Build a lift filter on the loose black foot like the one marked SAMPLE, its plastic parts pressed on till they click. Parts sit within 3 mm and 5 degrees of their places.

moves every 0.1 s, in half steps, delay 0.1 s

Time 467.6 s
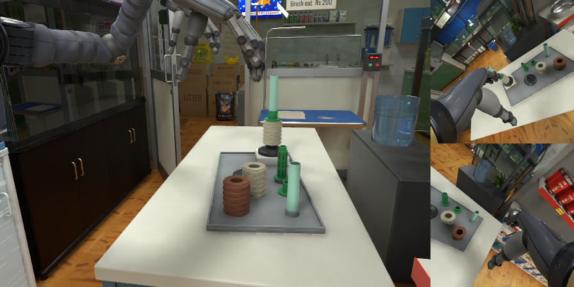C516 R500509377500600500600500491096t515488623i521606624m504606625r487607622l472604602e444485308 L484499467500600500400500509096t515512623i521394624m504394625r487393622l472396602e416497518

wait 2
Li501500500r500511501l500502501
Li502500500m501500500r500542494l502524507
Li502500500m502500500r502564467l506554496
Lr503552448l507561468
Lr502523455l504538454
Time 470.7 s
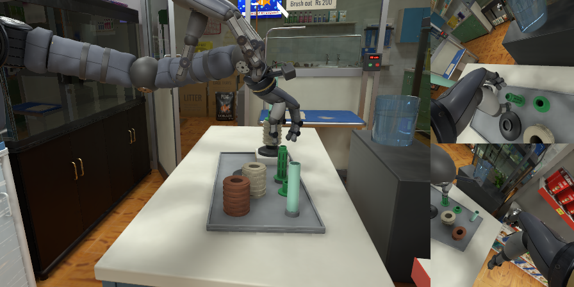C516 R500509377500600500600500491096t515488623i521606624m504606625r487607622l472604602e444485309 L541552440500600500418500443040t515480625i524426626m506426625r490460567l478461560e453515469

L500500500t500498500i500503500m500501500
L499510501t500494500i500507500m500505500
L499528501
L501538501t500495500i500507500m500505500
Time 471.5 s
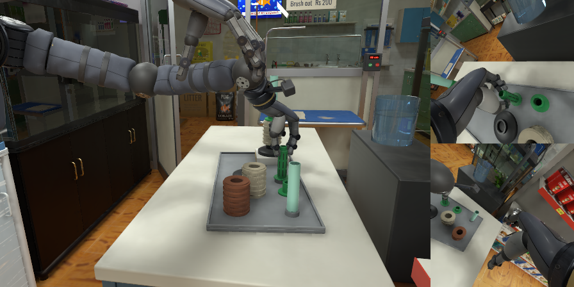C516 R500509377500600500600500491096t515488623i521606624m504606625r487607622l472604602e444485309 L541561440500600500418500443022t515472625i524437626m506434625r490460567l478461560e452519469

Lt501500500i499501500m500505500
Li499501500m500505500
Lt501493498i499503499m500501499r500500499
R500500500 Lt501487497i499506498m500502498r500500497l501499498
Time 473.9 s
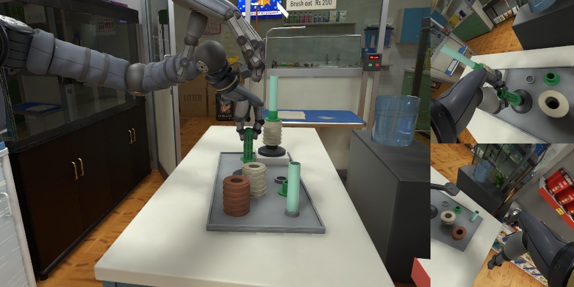C516 R500509377500600500600500491096t515488623i521606624m504606625r487607622l472604602e444485309 L520552447500600500418500443017t514470624i524439626m506438625r490457556l478458551e442520489

L501514499494500500500
L500520500
L500520500
L500520500e496502504
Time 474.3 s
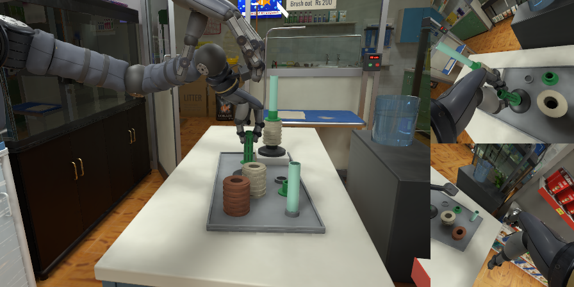C516 R500509377500600500600500491096t515488623i521606624m504606625r487607622l472604602e444485309 L520555447500600498418499443017t514470624i524439626m506438625r490457556l478458551e441521489

L499518499
L500512500
hold
L500506500500500500500t501488497i498508497
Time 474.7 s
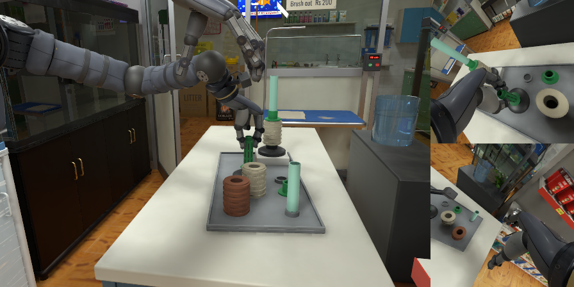C516 R500508377500600500600500491096t515488623i521606624m504606625r487607622l472604602e444485309 L520558447500600498418499443017t514470624i524440626m506438625r490457556l478458551e441522489

Lt501486496m500505498
Lt502485496i498509497m500506498
L500508500t503475491i498514495m500510496r500500501l501500501
L500512500t505464484i497519492m500516493
L499520499t505463484i496519492
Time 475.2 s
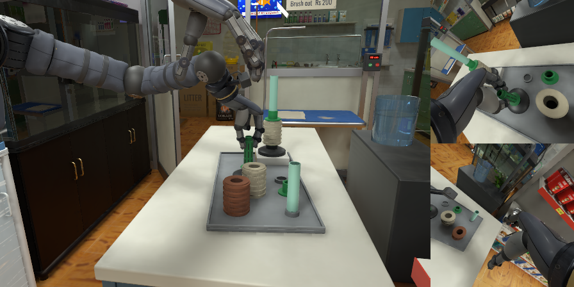C516 R500508377500600500600500491096t515488623i521606624m504606625r487607622l472604602e444485309 L520558447501600498418499443016t514470624i524440625m506439625r490457556l478458551e441522489

L499528499t505464483i495519492m499516492r500500499
L499534499l500500499
L499540501t506463483
L499542501
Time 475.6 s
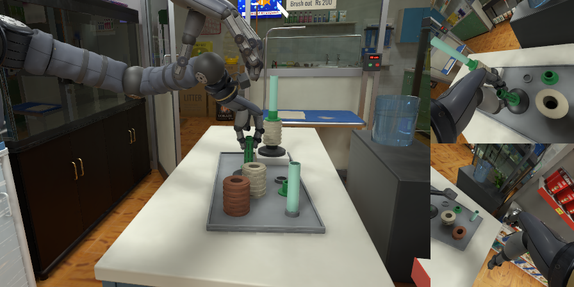C516 R499508377500600500600500491096t515488623i521606624m504606625r487607622l472604602e444485309 L520558447502600498418500443015t513469624i524440625m506438624r490457556l478458551e441522489

hold
hold
L500538500t506465485i497518493m499516493r500499500
L500520500t503482494i498509497m500508497
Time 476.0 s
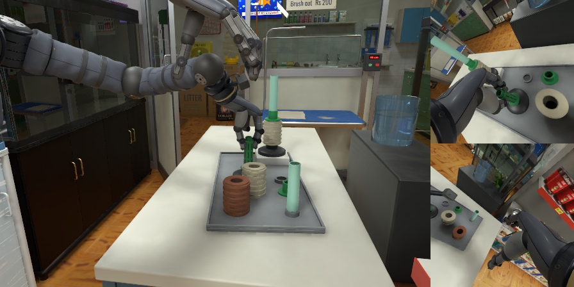C516 R499508377500600500600500491096t515488623i521606624m504606625r487607622l472604602e444485308 L520559447503600498418501443014t513469624i524441625m506438624r490457556l478458551e441523489

L499502501t500501500i499500500m501500500r500501500
L501498501t500502500i499498500m501499500r500501500
L500494500t500502500i500497500m500497500
L497466500t500502500i500496500m500496500
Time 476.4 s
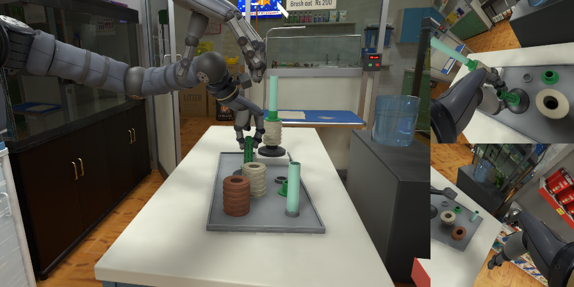C516 R500509377500600500600500491096t515488623i521606624m504606625r487607622l472604602e444485309 L520558447500600498418499443020t513472624i524438625m506437624r490458556l478458551e441522489

L499438496500502500500t501507500i500490500m500490500r500501502l500501502
L501446482500512500500t502515500i500483500m500483501r500501504l500501503
L502474466500522500500t502521500i500477500m500477501l501502506e508486494
L501494459500528500500t501519500i500480500m500482500r500501506l500500504e506494494
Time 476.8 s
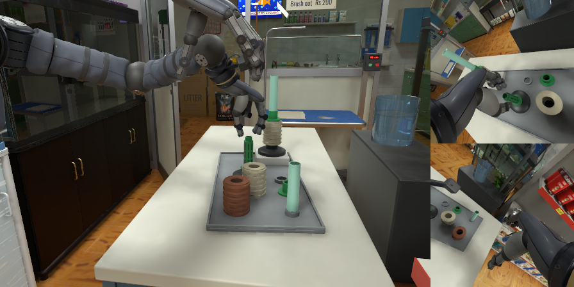C516 R500508377500600500600500491096t515488623i521606624m504606625r487607622l472604602e444485309 L520548443500600498414499450051t514486624i524421626m506419625r490459559l478460554e443518488

L501504459501530499500m500490500l500500502e504498496
L501508462501530499500r500500504l500500502
L501510465500530500500i500499500r500500502
L501512465500532500500r500500502
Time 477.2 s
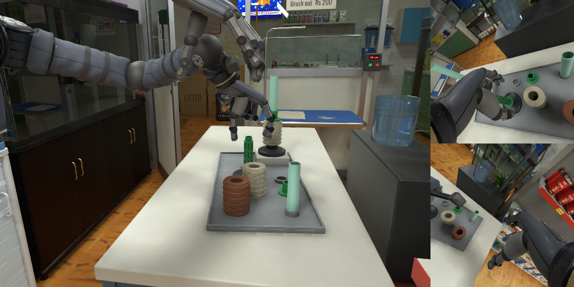C516 R500508377500600500600500491096t515488623i521606624m504606625r487607622l472604602e444485309 L520549436500600499405500468073t514497624i524409626m506409625r490460564l478460557e443518488

L501514465501532499500t501500500l501500501
L501514465501530499500l501500501
L501516465500530500500
L501522465501530501500l500501501
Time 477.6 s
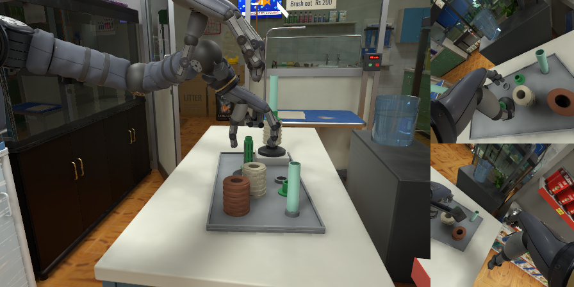C516 R500508377500600500600500491096t515488623i521606624m504606625r487607622l472604602e444485309 L520552428500600500400500490074t515498624i524409626m506409625r490460566l479460558e443519487

L501528467500528500500
L500528477500520500500
L498524487500510500500
L500514494500504500500
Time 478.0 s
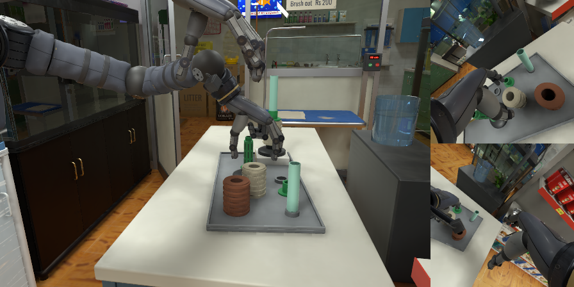C516 R500509377500600500600500491096t515488623i521606624m504606625r487607622l472604602e444485309 L521558422500600500400500508074t515498624i524409626m506409625r490460566l478461559e444522485

hold
hold
hold
L499514501t500494500i500504500m500505500
L499532501
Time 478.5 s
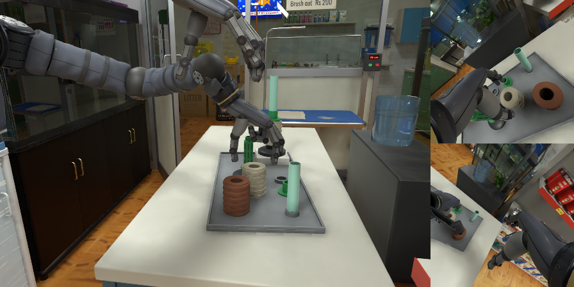C516 R500509377500600500600500491096t515488623i521606624m504606625r487607622l472604602e444485309 L521559422500600500400500509073t515498624i524409626m506409625r490460566l478461559e443523485

L500540500t500494500i500504500m500505500
L501534499t500494500i500504500m500505500
L500526500t500495500i500504500m500505500
L500514500t500495500i500504500m500505500e497500503
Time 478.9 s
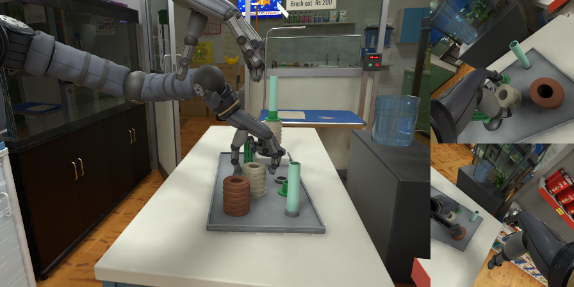C516 R500509377500600500600500491096t515488623i521606624m504606625r487607622l472604602e444485309 L521566422500600500400500509062t515491624i524414626m506415625r490460566l478461559e442525484

Lt499500500i500504500m500505500
Lt500501500i500505500m500505500
L500500500i500505500m500501500
Li500505500
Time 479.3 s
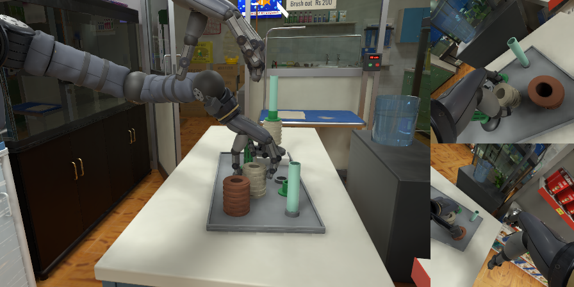C516 R500509377500600500600500491096t515488623i521606624m504606625r487607622l472604602e444485308 L521568422500600500400500509054t515490624i524420626m506421626r490460566l478461559e442525484

Li500505500
Lt500496500i500501499m500502499
Lt500490500i499502499m500505499r500500498l501499499
Lt501486499i499504499m500506499r500500497l501500497
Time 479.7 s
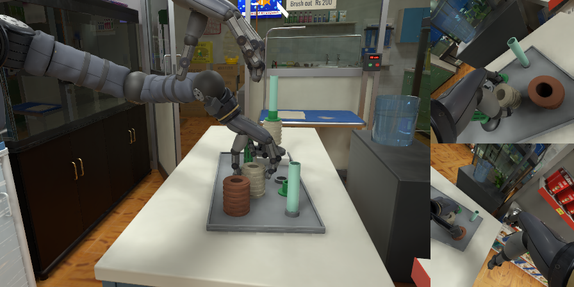C516 R500509377500600500600500491096t515488623i521606624m504606625r487607622l472604602e444485308 L521568422500600500400500509053t515490624i524422625m506422625r490460566l478461559e442525484

L500498500i499506500m500506499
L500486500i499507500m500507499r500500497l501500497
L500468500r500500497
L500442500l501499498
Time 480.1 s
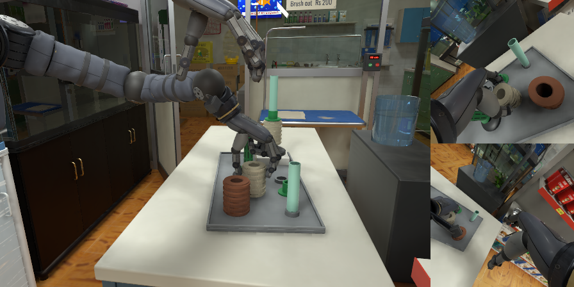C516 R500509377500600500600500491096t515488623i521606624m504606625r487607622l472604602e444485308 L521566422500600500400500509051t515488624i524422626m506422625r490460562l479461556e442525484

L499420501t500488499r500500497l500500498
L499408501
L499404507i500506499r500499497l500500498
L498408523e506458514
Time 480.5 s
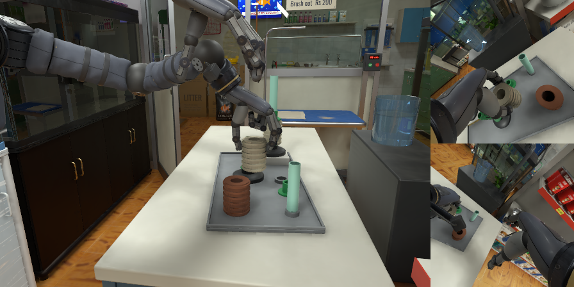C516 R500509377500600500600500491096t515488623i521606624m504606625r487607622l472604602e444485308 L521547423500600500400500509051t515488624i524422626m506422625r490460559l479461553e445517485

L498418542e496454530
L498440568r499499498l500499499e484470540
L497462583e472482549
L497484583
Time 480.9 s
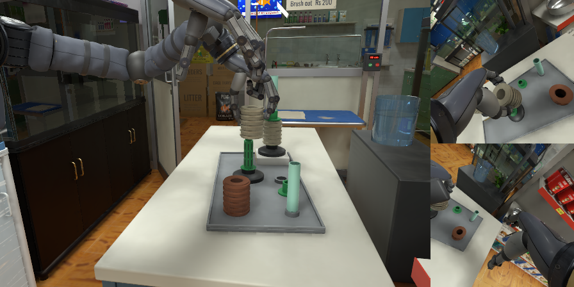C516 R500509377500600500600500491096t515488623i521606624m504606625r487607622l472604602e444485308 L520534436500600500400500509051t515488624i524422625m506422625r490459557l479460552e442511493

L498498571r500498499l500499499
L498512545
L498520523
L499514507
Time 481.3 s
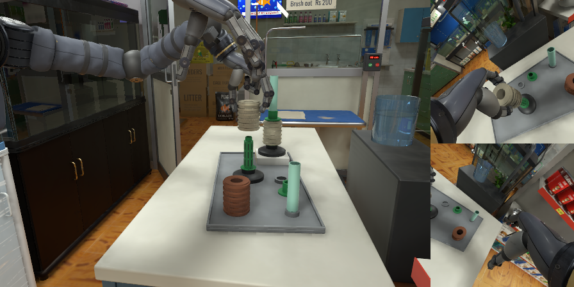C516 R500508377500600500600500491096t515488623i521606624m504606625r487607622l472604602e444485309 L520536447500600500400500509051t515488624i524422625m506422625r490457556l478459551e437511499

L500504503
hold
hold
L501508499501500499500
L503516500
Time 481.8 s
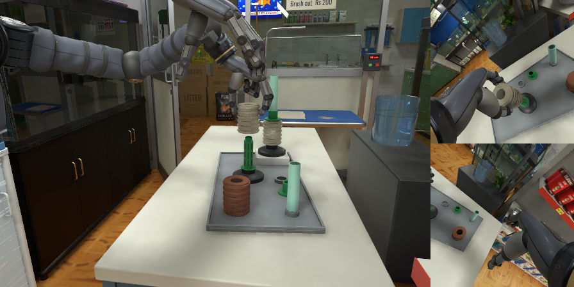C516 R500509377500600500600500491096t515488623i521606624m504606625r487607622l472604602e444485309 L520536447500600500400500509051t515488624i524422625m506422625r490457556l478459551e437511500

L501524499
L500528500
L500534500
L500540500
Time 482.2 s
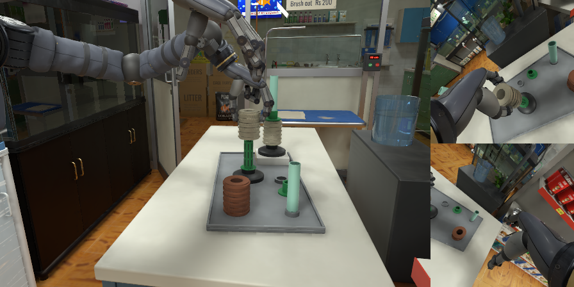C516 R500509377500600500600500491096t515488623i521606624m504606625r487607622l472604602e444485309 L520542447500600501400500509051t515488624i524422625m506422625r490457556l478459551e436514500

L500550500
L500556500
L500554500
L500548500
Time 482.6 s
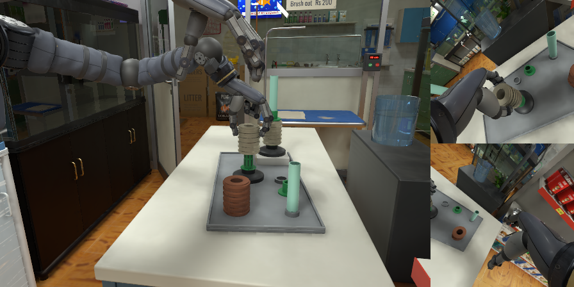C516 R500509377500600500600500491096t515488623i521606624m504606625r487607622l472604602e444485309 L520551447500600501400500509051t515488624i524422625m506423625r490457556l478459551e434517500

L499538501
L500528500e497504500
L500514500
hold
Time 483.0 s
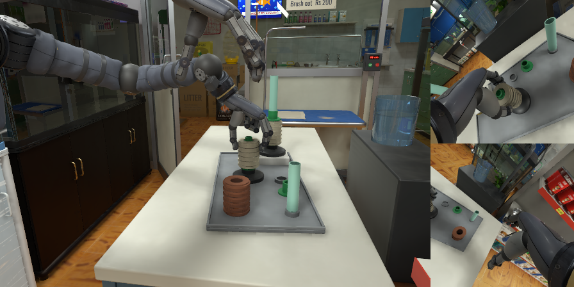C516 R500508377500600500600500491096t515488623i521606624m504606625r487607622l472604602e444485308 L520560447500600501400500509051t515488624i524423625m506423625r490457556l478459551e433520500

hold
L500502500
R500498497 Lt501490500i499504500m500504499
R498486484 Lt500497500i500501500m500501500
R497474466 L500500500t500501500i500499500m500499500
